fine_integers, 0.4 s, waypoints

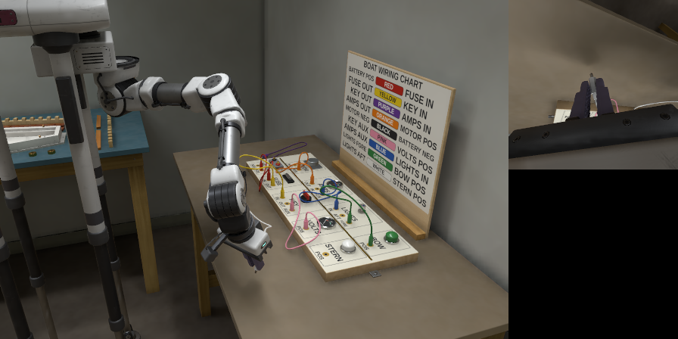R 481 -554 68, 33 22 -92, -54 84 1, 11. Base. Camera 234 -1336 700, 27 86 -43, 95 -30 -1
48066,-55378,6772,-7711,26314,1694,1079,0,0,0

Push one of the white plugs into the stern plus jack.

56480,-55979,8436,-6781,24374,2172,0,4,-9,0
